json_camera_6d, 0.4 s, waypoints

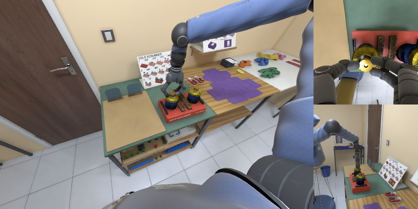R 108 -72 740, 0 68 73, 96 -20 19, 24, tips 0 -26 158, 15 21 160, -15 20 159. Head -12 47. Camera 1452, 0 -68 -73
{"arm": {"position": [0.108, -0.072, 0.740], "rotation": [-0.270, -0.707, 0.654, 0.963, -0.196, 0.186], "gripper": 0.024, "thumb": [0.000, -0.026, 0.158], "index": [0.015, 0.021, 0.160], "middle": [-0.015, 0.020, 0.159]}, "head": [-0.209, 0.819]}

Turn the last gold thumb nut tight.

{"arm": {"position": [0.107, -0.072, 0.741], "rotation": [0.492, -0.640, 0.591, 0.871, 0.363, -0.331], "gripper": 0.009, "thumb": [0.000, -0.018, 0.155], "index": [0.015, 0.014, 0.158], "middle": [-0.015, 0.015, 0.158]}, "head": [-0.209, 0.819]}
